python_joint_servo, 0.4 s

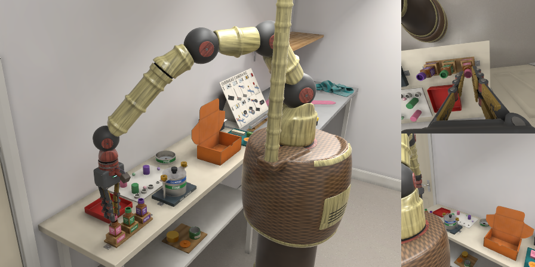R joints -67 34 48 55 0 42 54, 296 618 121, 0 0 -100, -22 97 0, 20. Torso joints 373. Base. Camera -751 1131 913, 69 -60 -40, -65 -76 1
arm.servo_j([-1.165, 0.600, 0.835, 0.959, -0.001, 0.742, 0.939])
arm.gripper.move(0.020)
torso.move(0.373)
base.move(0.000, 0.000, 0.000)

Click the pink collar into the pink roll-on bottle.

arm.servo_j([-1.162, 0.609, 0.840, 0.957, -0.001, 0.729, 0.936])
arm.gripper.move(0.000)
